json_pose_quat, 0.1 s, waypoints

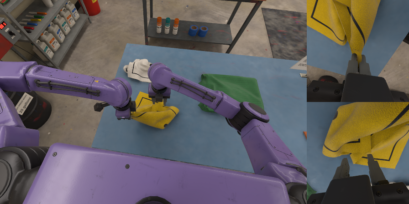R 426 26 933, 0 -3 -100, -9 100 -3, 43. L 317 156 961, 0 0 -100, -98 -18 0, 7. Base. Head 9 63. Camera 113 8 1535, 45 7 -89, 15 -99 0
{"right": {"position": [0.426, 0.026, 0.933], "rotation": [0.001, 0.043, -0.999, 0.016], "gripper": 0.043}, "left": {"position": [0.317, 0.156, 0.961], "rotation": [0.001, -0.769, 0.640, -0.001], "gripper": 0.007}, "base": [0.000, 0.000, 0.000], "head": [0.149, 1.098]}

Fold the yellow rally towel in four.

{"right": {"position": [0.411, 0.049, 0.905], "rotation": [-0.001, 0.026, -0.999, 0.024]}, "left": {"rotation": [0.000, -0.773, 0.635, -0.002], "gripper": 0.006}, "base": [0.000, 0.000, -0.001], "head": [0.149, 1.096]}
